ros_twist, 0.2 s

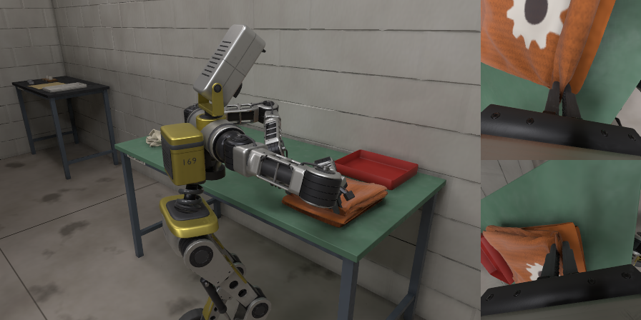R 400 -250 871, 44 17 -88, -82 -32 -47, 8. L 326 -48 871, 43 17 -88, -83 -32 -47, 7. Base. Camera -344 -1168 1506, 36 86 -36, 92 -39 -2

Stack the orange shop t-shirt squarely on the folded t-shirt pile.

right_twist: {linear: {x: -0.010, y: -0.004, z: 0.000}, angular: {x: -0.03, y: 0.02, z: 0.00}}
right_gripper: {position: 0.013}
left_twist: {linear: {x: -0.009, y: -0.004, z: 0.000}, angular: {x: -0.03, y: 0.01, z: -0.01}}
left_gripper: {position: 0.040}
cmd_vel: {linear: {x: 0.000, y: 0.000}, angular: {z: 0.00}}
